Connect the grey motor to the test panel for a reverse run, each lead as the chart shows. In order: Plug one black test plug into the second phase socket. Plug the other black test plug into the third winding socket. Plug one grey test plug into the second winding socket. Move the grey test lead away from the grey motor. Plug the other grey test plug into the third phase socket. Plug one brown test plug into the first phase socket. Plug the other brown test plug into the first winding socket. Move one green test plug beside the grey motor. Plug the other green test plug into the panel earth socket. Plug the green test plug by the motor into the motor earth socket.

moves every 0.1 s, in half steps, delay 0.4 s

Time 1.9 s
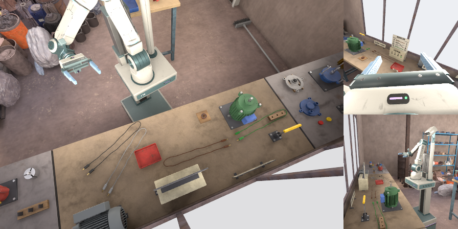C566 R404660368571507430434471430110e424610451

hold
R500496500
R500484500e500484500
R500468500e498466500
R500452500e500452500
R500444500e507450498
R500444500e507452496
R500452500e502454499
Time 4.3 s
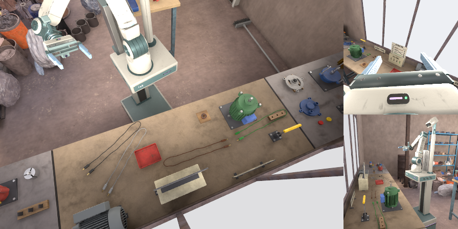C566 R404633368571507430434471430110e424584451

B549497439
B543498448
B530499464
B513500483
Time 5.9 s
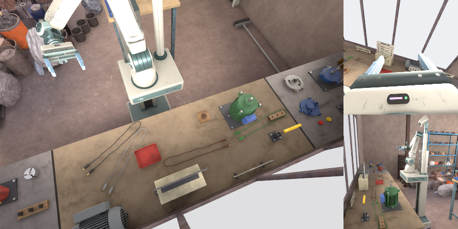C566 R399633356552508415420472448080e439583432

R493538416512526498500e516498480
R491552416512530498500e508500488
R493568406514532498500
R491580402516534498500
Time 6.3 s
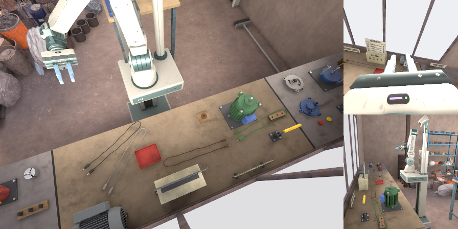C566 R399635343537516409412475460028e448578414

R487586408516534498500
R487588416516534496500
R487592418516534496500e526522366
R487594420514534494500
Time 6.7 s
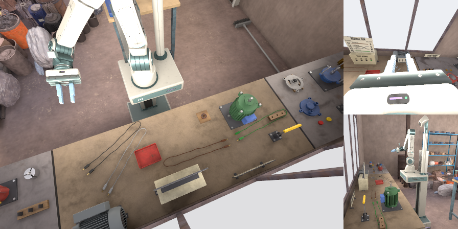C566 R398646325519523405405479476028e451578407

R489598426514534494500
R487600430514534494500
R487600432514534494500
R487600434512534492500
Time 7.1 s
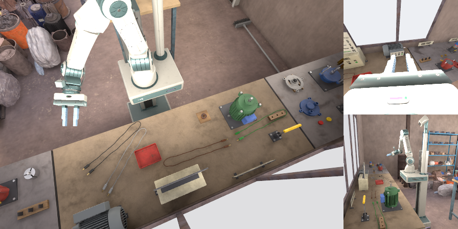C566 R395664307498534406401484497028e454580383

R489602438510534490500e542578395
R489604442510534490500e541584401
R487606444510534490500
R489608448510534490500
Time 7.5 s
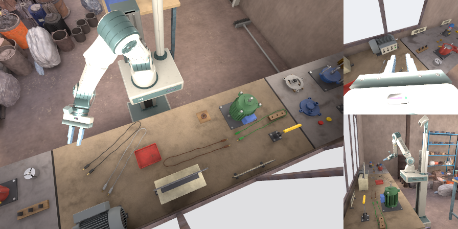C566 R392685293478543412402488518028e460590358

R487610456510534490500
R489612464510532488500e551614427
R486610470508532488500e573640429
R486604478506532488500e575642441
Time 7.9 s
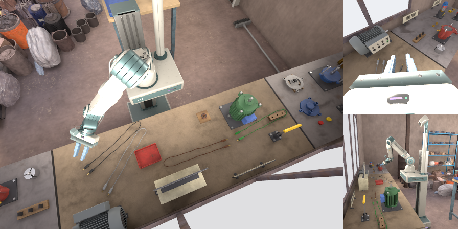C566 R389706282463551423409493540028e467607338

R488586484504528490500e549610463
R490556490504522492500e522566480
R494532494502514496500
hold
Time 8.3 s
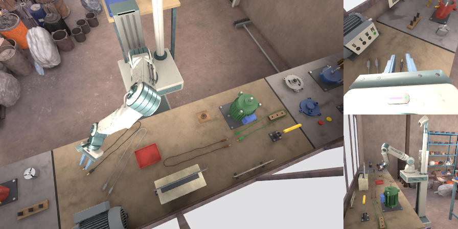C566 R386730275452560436419498559028e476629323

hold
R500498500
hold
hold
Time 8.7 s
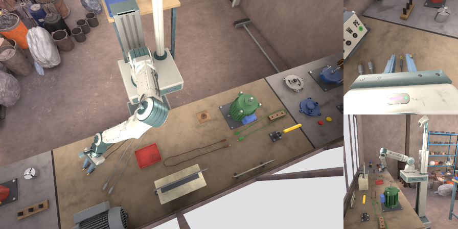C566 R384741273446564445428500570028e482645317

R498508498502500500489
R498520496e504524494
R496536492500502500500e514550490
R494546490e518572488
R494548490e520574490
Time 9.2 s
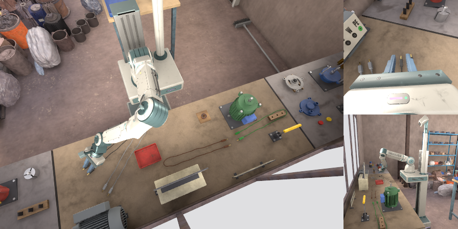C566 R385741273446564445428500570025e482645317

R496542496500502500500e520568494
R498534498e518556498
R500526500e514546500
R500518500e510532500
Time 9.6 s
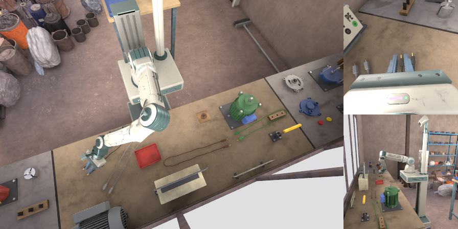C566 R384748272446564446429500570017e484654316

R500510500e506520500
hold
hold
hold
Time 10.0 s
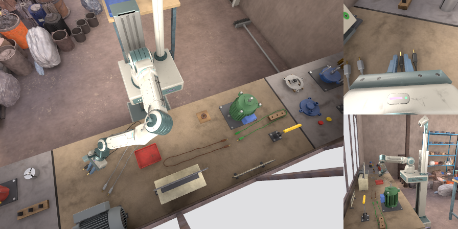C566 R383755271445564446430500571017e487666315

R500500500
hold
R500500500500500500483
hold
hold
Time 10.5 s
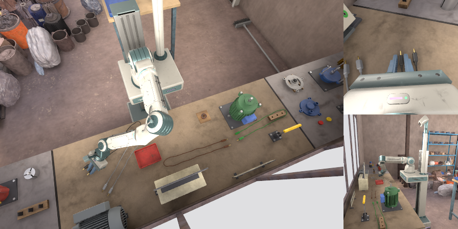C566 R383756271446564446429500571017e488668315

hold
R500494500500498500500
R502484502500496500500e506496502
R514468504500490500500e520494506
R534456505500484500500e534488513
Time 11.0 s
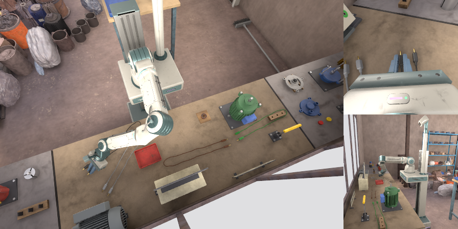C566 R383756271446564446429500571012e488668315

R562456505500478500500e552480521
R590468509500474500500
R612476510500470500500
R622486510500470500500e579486541
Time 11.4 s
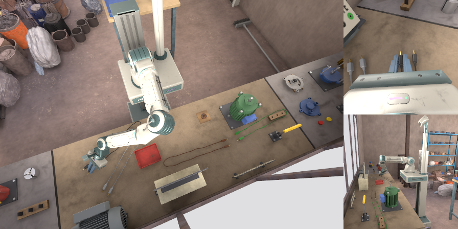C566 R385751272448564443426500568012e489668315

R624490510500470500500e583492547
R624490512500470500500e579492551
R624490514500470500500e573490555
R624490512500470498500e573486559
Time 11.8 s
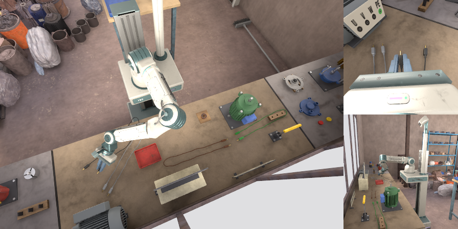C566 R404745273459564435415500553012e502664321

R624490512500470498500e571484563
R624490512500470500500e567484567
R626490514500470500500e559482569
R626490514500470500500e555478571
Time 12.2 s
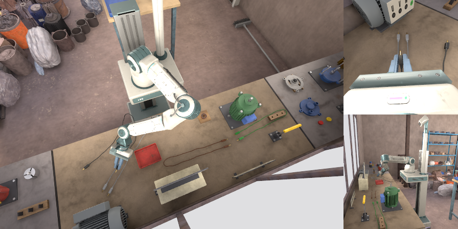C566 R429743276473564428406500534012e518662331

R626488514500470500500e549478573
R626490514500470500500e549478577
R626490514500470500500e541478575
R626490516500470498500e535478573
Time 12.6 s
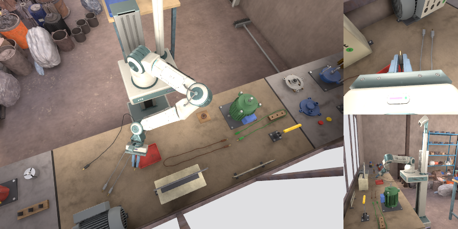C566 R454741278489564424401500514012e531659345

R624490514500470498500e531478570
R622492514500470500500e525480566
R606494510500472500500e517484552
R582500503500476500500e510492530
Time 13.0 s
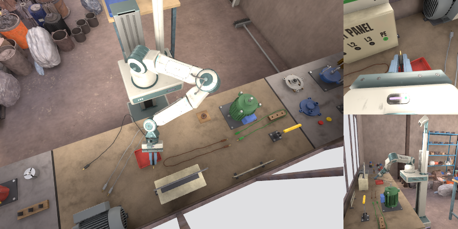C566 R480739281505564423400499493012e541654360

R552506495500482500500e504502510
R530510486500486500500e500510492
R512512486500490500500e498514484
R504508488e498510488
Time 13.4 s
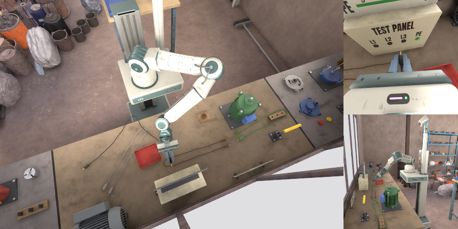C566 R503738283520564426403500474012e547650373

R500506494500498498500e498508490
Re498504494
hold
R500500500
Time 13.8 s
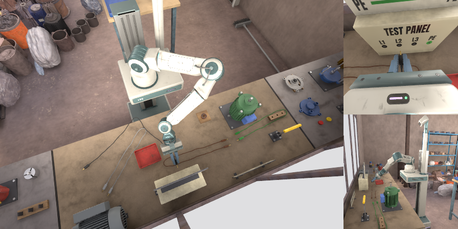C566 R509739281526564428406499465012e547651373

hold
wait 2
R506500492
R510500486
R512500482
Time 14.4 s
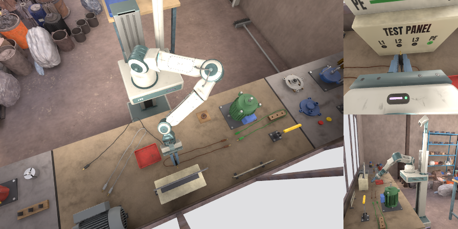C566 R509740281527564428406500465012e547652372

R508500484
R506500484
R506500484
R506498482e498502494
R508498480e498502494
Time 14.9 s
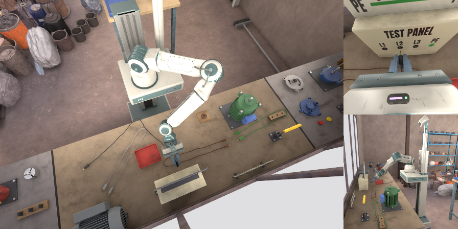C566 R510740278527564428406500465012e546652371

R508498480e498502494
R510498476e494504488
R510498476e496504490
R510500474e498504492
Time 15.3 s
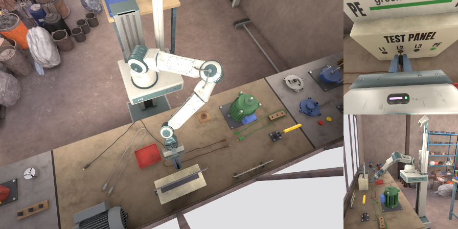C566 R512740275527564428406500465012e546652370

R510500476e498510492
Re500508496
hold
hold
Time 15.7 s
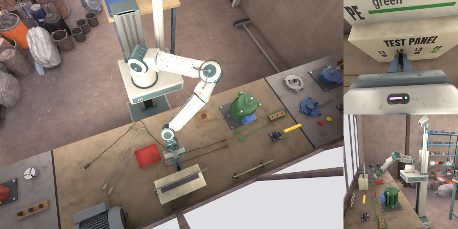C566 R512740273527565429406500465012e545651369

hold
R506498486
R504498492
R502498496
R500498500
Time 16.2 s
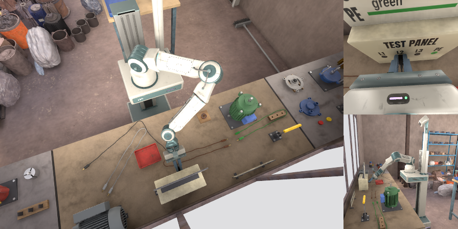C566 R513740272527565429406500465012e545651368

R500498502498500500500
hold
R502498502
hold
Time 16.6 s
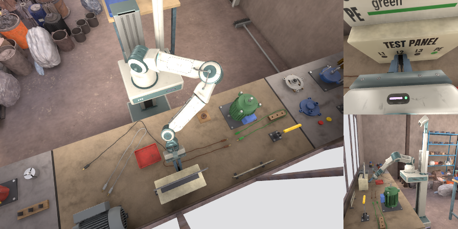C566 R513740272527565429406500465012e545651368

hold
R500498502500498500516
hold
hold
R500500500
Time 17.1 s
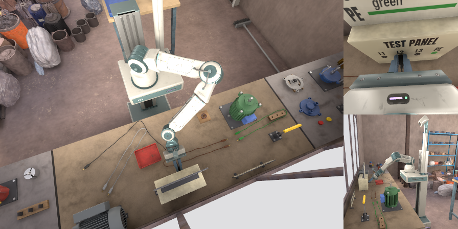C566 R513740272527564428406500465012e545651369

R498496502500502500500
R494490508500504498500
R478482514500510498500
R458476517500516500500e502482514
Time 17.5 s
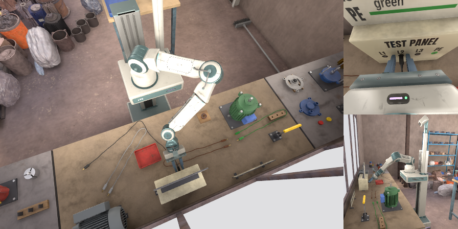C566 R513740273527564428407500464028e545651369

R432480517500522500500
R408490511500526500500
R388500504500528500500e485508462
R380504500500528502500e481518452
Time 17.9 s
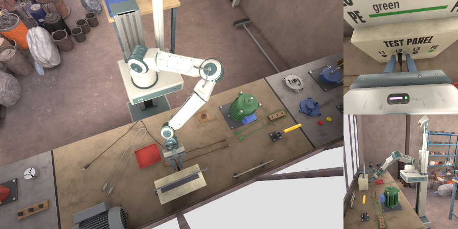C566 R510737274524564427405500469028e545649370

R378506500500526500500e479522444
R378508498500526500500
R376510500500528500500
R380508500500528500500
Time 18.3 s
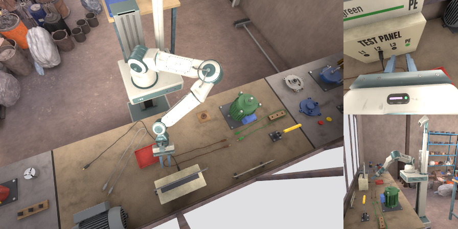C566 R491736276511564424401500486028e543648367

R380508502500528500500e457522435
R378508500500526502500e453528435
R378508500500526502500e449524435
R380508502500528500500e443518437
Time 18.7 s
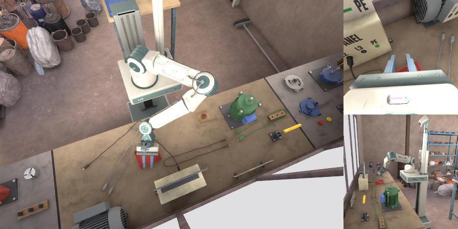C566 R466737276497564423400500505028e537652355

R378508502500528500500e441518439
R378508502500528500500
R378506502500528500500
R378508502500528500500e427514447
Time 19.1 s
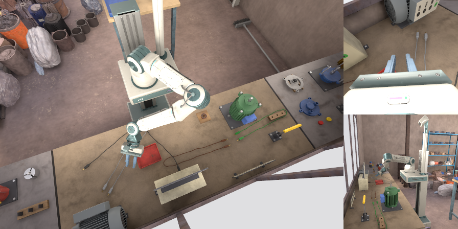C566 R442739277482564425403500523028e528656341

R380508502500526500500e427518451
R380508502500526502500
R380508504500528502500
R382510504500528500500e419508463
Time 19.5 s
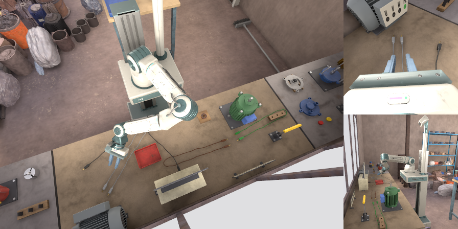C566 R417740277469564430409500541028e514659329

R392512502500528500500e428512471
R408516501500526500500
R436520499500522500500
R464516499498516500500
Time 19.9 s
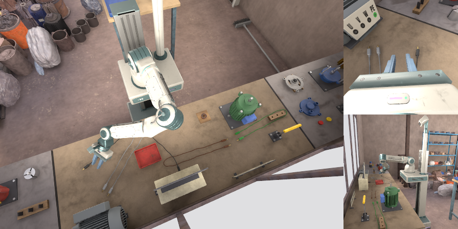C566 R393742278456564437418500558028e499662319

R488514500500510500500
hold
R502502498
R500500500
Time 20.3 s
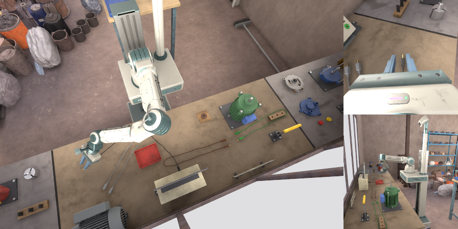C566 R376746278446564446429500570028e485664315

R498500500
hold
hold
hold
R500508500500500502489
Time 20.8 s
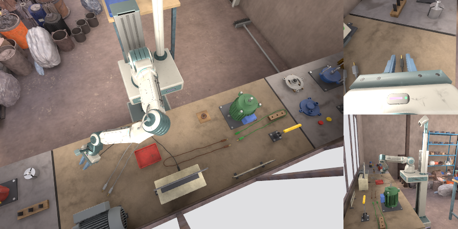C566 R375747278445564447431500573028e485665314

R500516500
R500528500500502500500
R498532500
R498534500
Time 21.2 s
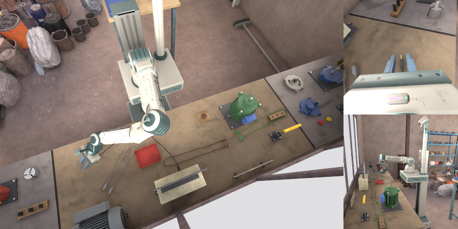C566 R375747278444564447431500573025e484665314

R498528500
R500518502
R500510502
R500504500
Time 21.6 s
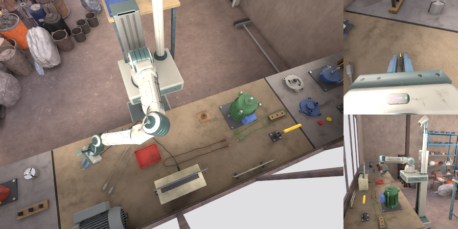C566 R375753278444564448432500573017e484669314

hold
hold
hold
R500500500500500500483
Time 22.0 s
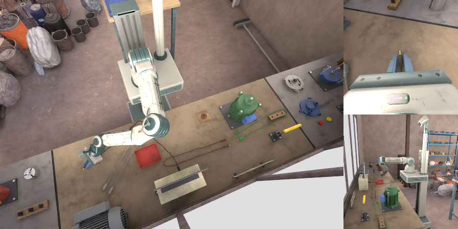C566 R375756278444564448432500573017e484673314

hold
hold
hold
R502494500500498500500
R502486500500496500500
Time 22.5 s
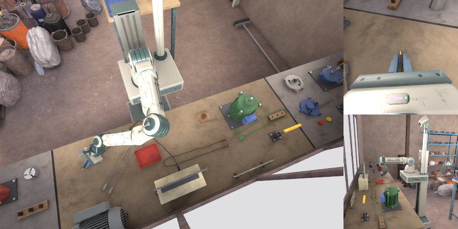C566 R375756278444564448432500573012e484673314

R504472496500490500500
R508458492500484500500e498476500
R512454480500476500500e496478500
R517462466500468500500e488484498
R517478456500462500500e482498496
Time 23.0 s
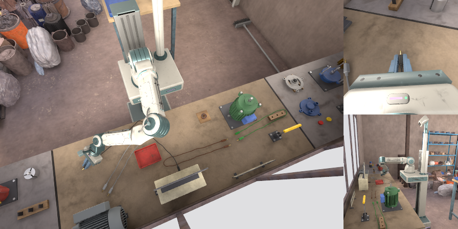C566 R375755278445564447430500572012e484672314

R517478448498460500500
R521486446500460498500
R521486446500460498500
R521486446500460500500e464504493
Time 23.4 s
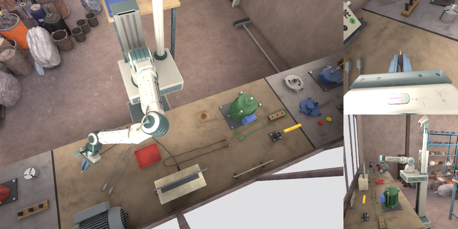C566 R378747273455564438419500558012e483668314

R519486448500460500500e464512493
R521486448500460500500
R521486450500460500500
R521488450498458500500
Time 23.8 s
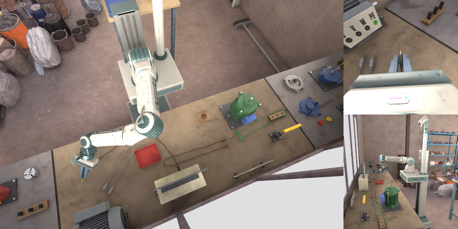C566 R382743262474564428406500533012e477667312

R521486450498458500500e452512495
R519486452500460498500e456516497
R521488454500462498500
R519492458500468500500
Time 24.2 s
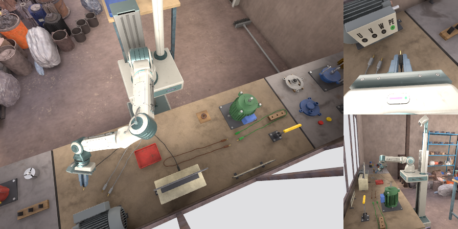C566 R386741252495564424400500506012e470669311

R515498466500474500500
R512506472500480500500
R510510480500486500500
R508510486498492500500
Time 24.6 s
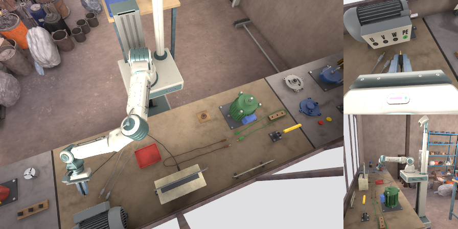C566 R390738243517564425402500478012e461671311

R506506490498494500500
R502504494
hold
hold
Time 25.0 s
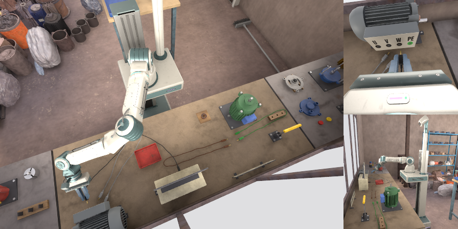C566 R392739237526564428406500466012e455673311

hold
hold
hold
R504500494502500500500
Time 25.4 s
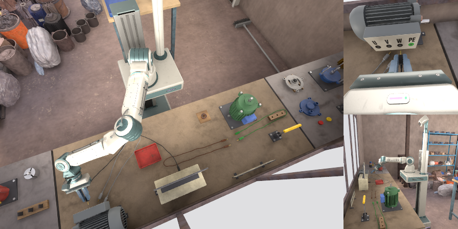C566 R392740236527564428407500464012e454674311

R506498486
R508498482e504508500
R506500484
R506500486
R506498484
R506500484
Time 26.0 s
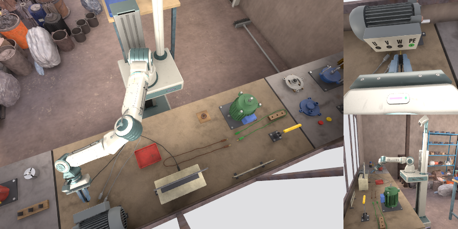C566 R393740235528564428407500464012e454674311

R508502480
R508500478
R508500476
R510500476
